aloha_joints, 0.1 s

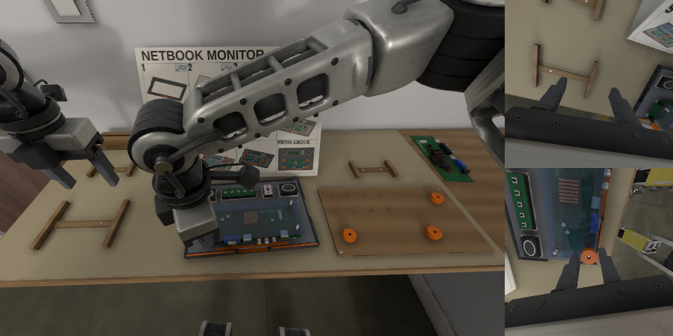R joints 107 -7 -104 103 -76 71 -11, 274 102 919, 0 0 -100, -89 -45 0, 32. L joints 127 79 -122 124 -82 89 52, 338 326 964, 0 0 -100, 15 -99 0, 70. Torso joints 383. Base. Head 4 47. Camera 119 5 1255, 68 4 -73, 7 -100 0
[2.214, 1.371, -2.135, 2.172, -1.435, 1.561, 0.914, 0.64, 1.867, -0.124, -1.814, 1.804, -1.333, 1.240, -0.191, 0.29, 0.383, 0.000, 0.000, 0.000, 0.066, 0.821]

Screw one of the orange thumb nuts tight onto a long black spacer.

[2.214, 1.371, -2.135, 2.172, -1.434, 1.561, 0.914, 0.64, 1.829, -0.117, -1.787, 1.804, -1.367, 1.279, -0.636, 0.29, 0.383, 0.000, 0.000, 0.000, 0.066, 0.821]
